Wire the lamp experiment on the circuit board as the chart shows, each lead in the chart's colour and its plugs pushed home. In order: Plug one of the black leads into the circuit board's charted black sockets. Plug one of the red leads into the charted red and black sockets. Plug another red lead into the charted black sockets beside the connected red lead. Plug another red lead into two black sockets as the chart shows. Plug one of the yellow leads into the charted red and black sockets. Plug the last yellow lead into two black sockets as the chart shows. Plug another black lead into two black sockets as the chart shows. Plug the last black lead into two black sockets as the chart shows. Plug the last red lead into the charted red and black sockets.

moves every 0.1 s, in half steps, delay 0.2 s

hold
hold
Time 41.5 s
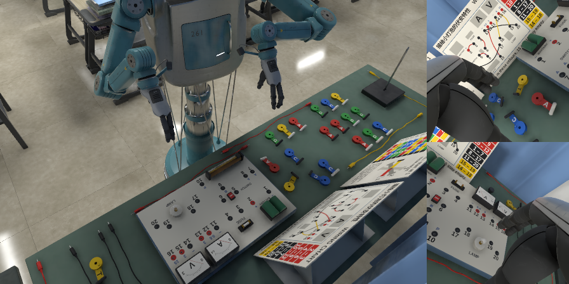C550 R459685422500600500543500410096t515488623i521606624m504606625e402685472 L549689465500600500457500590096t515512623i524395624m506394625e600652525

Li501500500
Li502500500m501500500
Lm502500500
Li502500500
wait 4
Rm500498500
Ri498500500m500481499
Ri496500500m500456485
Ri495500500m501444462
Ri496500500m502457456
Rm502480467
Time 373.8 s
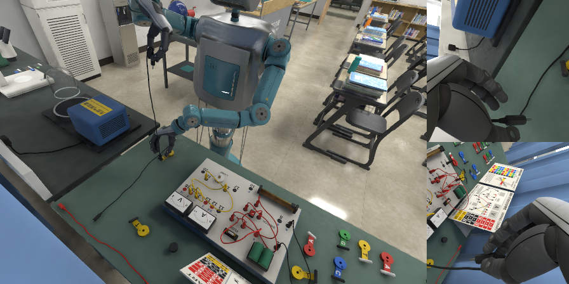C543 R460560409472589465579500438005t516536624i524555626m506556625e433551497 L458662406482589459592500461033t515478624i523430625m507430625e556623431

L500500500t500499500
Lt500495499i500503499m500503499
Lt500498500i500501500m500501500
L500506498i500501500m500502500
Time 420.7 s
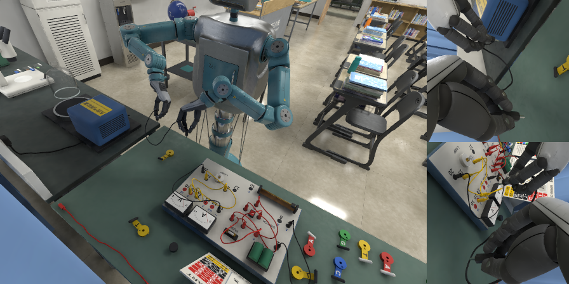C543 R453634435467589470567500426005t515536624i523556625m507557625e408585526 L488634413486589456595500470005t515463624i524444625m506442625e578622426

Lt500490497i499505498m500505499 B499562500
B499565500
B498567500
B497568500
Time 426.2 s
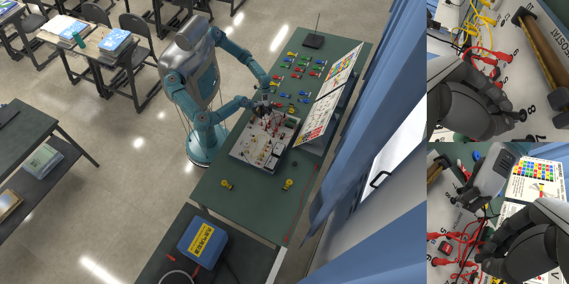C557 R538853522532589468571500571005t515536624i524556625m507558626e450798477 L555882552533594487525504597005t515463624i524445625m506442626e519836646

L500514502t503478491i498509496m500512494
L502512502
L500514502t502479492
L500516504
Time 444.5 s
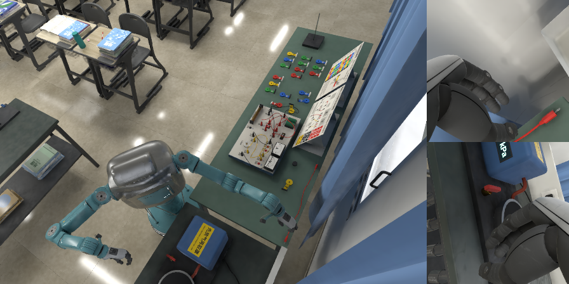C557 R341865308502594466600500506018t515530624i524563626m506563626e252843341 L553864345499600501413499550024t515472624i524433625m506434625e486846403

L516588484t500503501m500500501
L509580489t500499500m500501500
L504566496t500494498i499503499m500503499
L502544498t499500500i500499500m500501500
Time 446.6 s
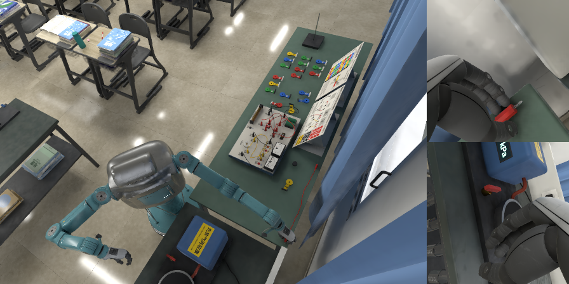C557 R341865308502594466600500506018t515530624i524563626m506563626e252843341 L555897337499600500413499550020t515471625i524436626m506435625e481854399

L500504500t500494500i500505500m500505500
Li500505500m500505500
L500506500t500495500i500506500m500506500
L500508500t500494500i500506500m500506500
L500510500t500499500i500506500m500503500
L500512500t500495498i500502499m500501499
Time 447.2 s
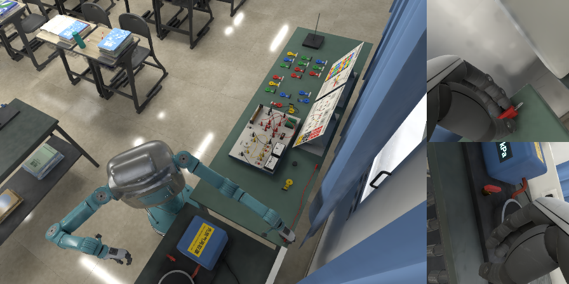C557 R341865308502594466600500506018t515530624i524563626m506563626e252843341 L555897337499600500413499550011t515467625i524441626m506441626e481854399

Lt501491497i499503498m500502498
Lt501488496i499503498m500504498
hold
L500512500i499504499
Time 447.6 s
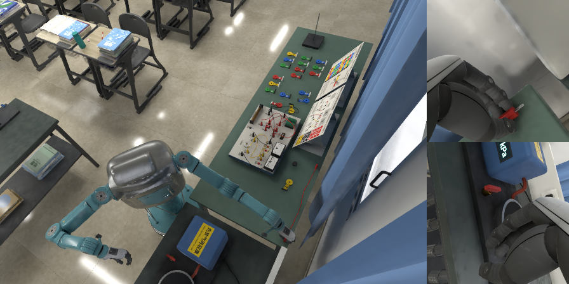C557 R341865308502594466600500506018t515530624i524563626m506563626e252843341 L555897337500600500413500550009t515467625i524443626m507442625e481854399

hold
hold
L500508500
L500500500
L500484502
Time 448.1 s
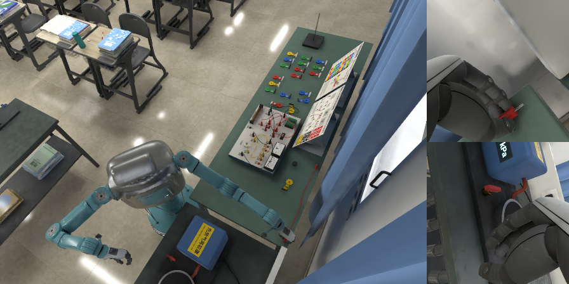C557 R340865308502594466600500506018t515530624i524563626m506563626e252843341 L555897337500600500413500550008t515466624i524443626m507443625e481854399

L498462502
L496436502
L492420503
L491408505498500496500
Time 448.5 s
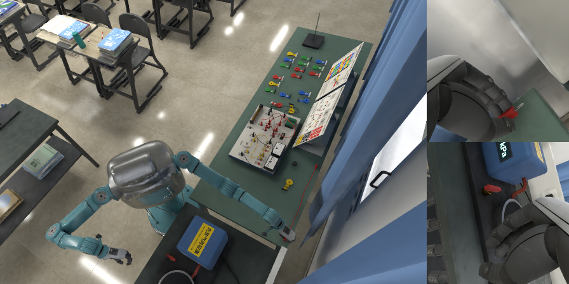C557 R341865308502594466600500506018t515530624i524563626m506563626e252843341 L554891337499600500413499550008t515466624i524443626m507442626e482853399

L493398507495500491500
L495392512490500483500
L499390514484500476500
L502388516483500470500
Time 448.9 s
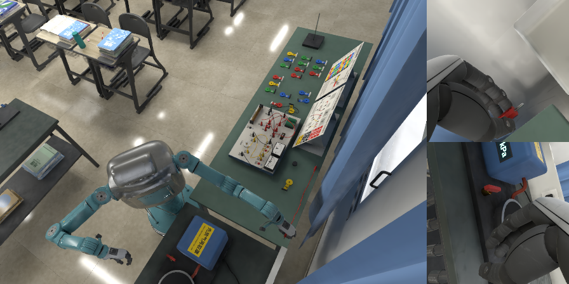C557 R341865308502594466600500506018t515530624i524563626m506563626e252843341 L553870339505600497413505550008t515466624i524443626m507442626e483850400

L503386514481500468500t502489497m499505497e513500529
L500388516479500466500
L498392516479500466500
L484404518481500470500
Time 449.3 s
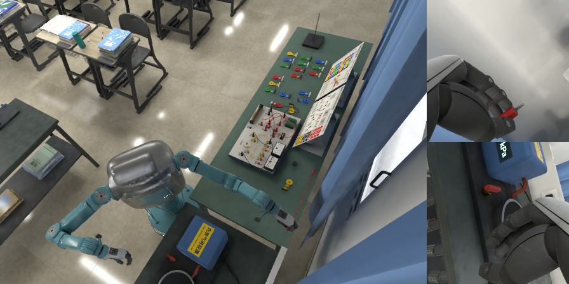C557 R341865308502594466600500506018t515530624i524563626m506563626e252843341 L554845341528595484418532547008t515466624i524443626m507443625e486851406

L464420522483500472500
L439438524486500476500
L423450526488500479500
L413458527488500481500
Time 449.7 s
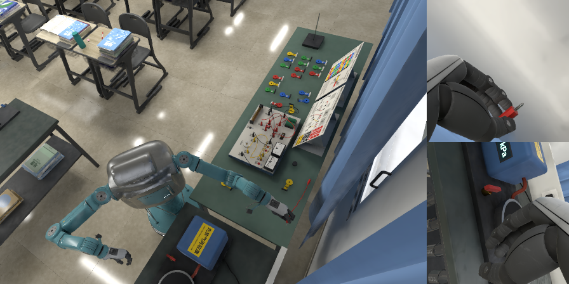C557 R341865308502594466600500506018t515530624i524563626m506563626e252843341 L549825345548583472428556541008t515466624i524443626m506443625e488853411

L411460527490500481500
L411460527490500483500
L411460527490500483500
L417462526490500483500
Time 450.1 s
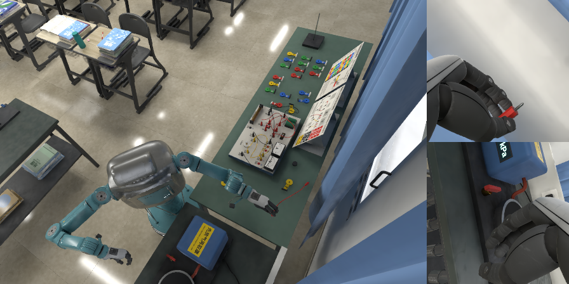C557 R341865308502594466600500506018t515530624i524563626m506563626e252843341 L531815351560571465438570535008t515466624i524443626m506443625e488859416

L425468522491500485500
L446478517495500489500
L467486509497500494500e502492498
L484494502
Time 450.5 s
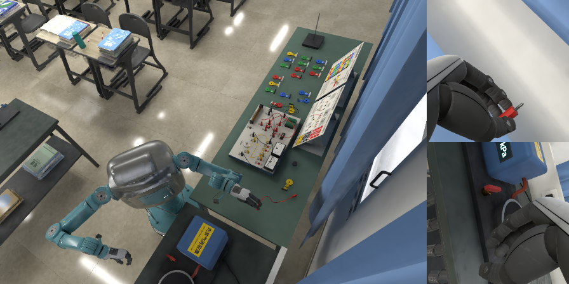C557 R341865308502594466600500506018t515530624i524563626m506563626e252843341 L514807356569560459447580530008t515466624i524443626m506443625e487860415

L496498502
Li499506498m500504499
hold
L500498500
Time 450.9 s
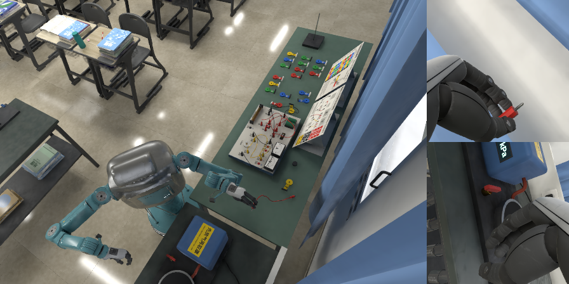C557 R341865308502594466600500506018t515530624i524563626m506563626e252843341 L511805357570559459449581529008t515466624i524443626m506443625e487859415

R500494500 L500492500
R500482502e504494500 L500484502e491492493
R500472502e506484503 L498472504498500500500e483484492
R500462502e506474505 L498460504e480474496
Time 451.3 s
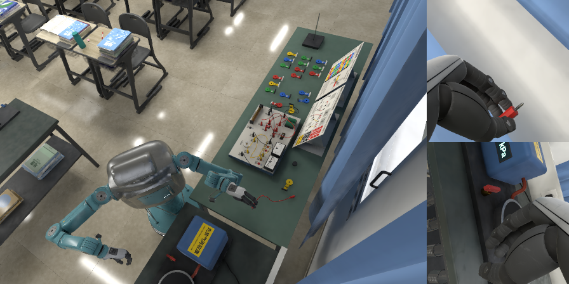C557 R341864308502594466600500506018t515530624i524563626m506563626e252843341 L511804357570559459449581529008t515466624i524443626m507442626e488858415

R500454502498500500500e506468505 L498456502e482464496
R500446500e508466503 L500448500e483456492
R500446500e510466501 L500446500e483456492
R500450500e508464503 L500448500e484456496
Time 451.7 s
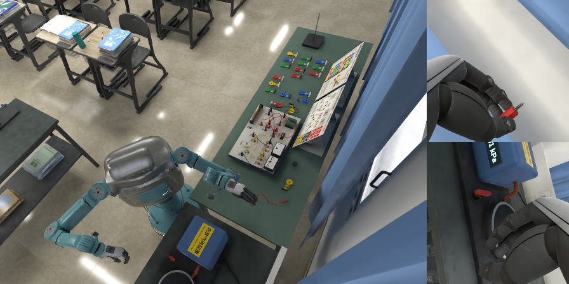C557 R341854309502594465600500506018t515530624i524563626m506563626e253837342 L510795358570558458449581528008t515466624i524443626m507442626e484852413

R500456500e506462505 L500456500e486460501
R500458500e506464505 L500458500e488462503
R500458500e506464505 L500458500e488462503
R500458500e506462505 L500456500e486462501
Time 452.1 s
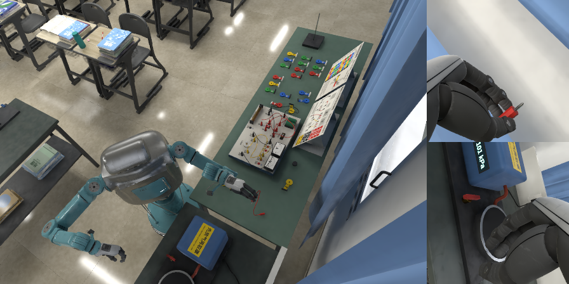C557 R341844309502594465600500506018t515530624i524563626m506563626e255829342 L510784358570558458449581528008t515466624i524443626m507442626e480842412

R500458500e506462505 L500456500e486462501
R500456500e506462505 L500458500e488460501
R500460500e504464504 L500462500e488464503
R500462500e504464504 L500462498e488464503
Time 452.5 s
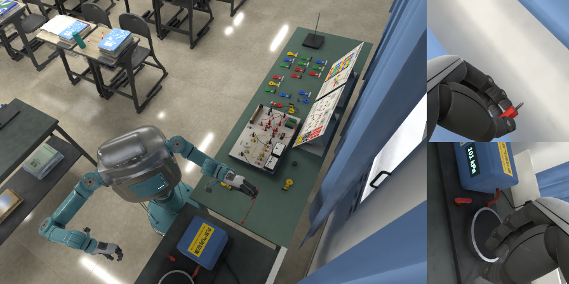C557 R341834308502594465600500506018t515530624i524563626m506563626e256821343 L510774358570558458449581528008t516466624i524443626m507443626e477833412

R500462498e504464504 L500460498e488462501
R500462498e506464505 L500460500e488464501
R500462500e506464505 L500462500e488464501
R502460500e506464505 L500462498e486464501
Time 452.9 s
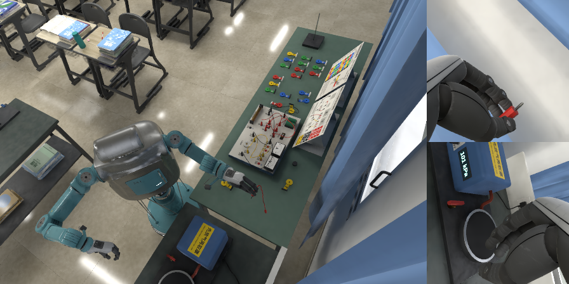C557 R341826308502594465600500506018t515530624i524563626m506563626e257813344 L511766358570558458449581528008t516466624i524443626m507443626e475825412

R500458500e506462503 L500458498e484460496
R500458500502500500500e506462503 L500458498e484462494
R500466500e506466505 L500466498e484468496
R500476498e501470508 L502478498t500490497e484476502
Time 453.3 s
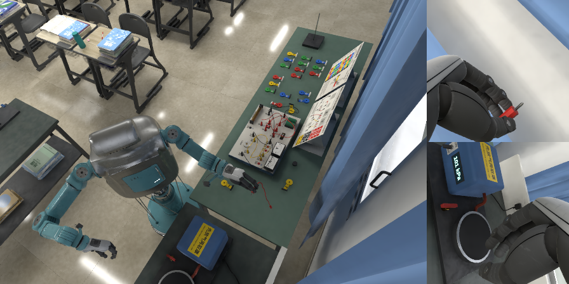C557 R341817308502594465600500506018t515530624i524563626m506563626e258805345 L511757357570558458449581528008t516466624i524443626m507443626e472816412

R500486498e501484506 L500488498e484488498
Le490498495
L500500498502500500500
hold
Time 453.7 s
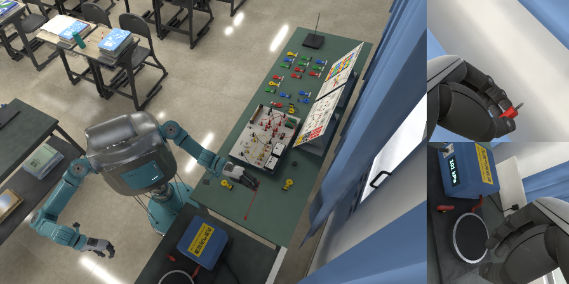C557 R341812308502594466600500506018t515530624i524563626m506563626e259799347 L511753357570558458449581528008t515466624i524443626m507443626e468811412

hold
hold
R500500500
hold
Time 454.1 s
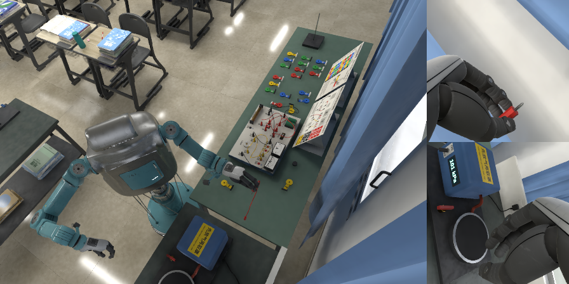C557 R341812308502594466600500506018t515530624i524563626m506563626e259800346 L511753357570559459449581529008t515466624i524443626m507443626e468811411

hold
hold
hold
hold
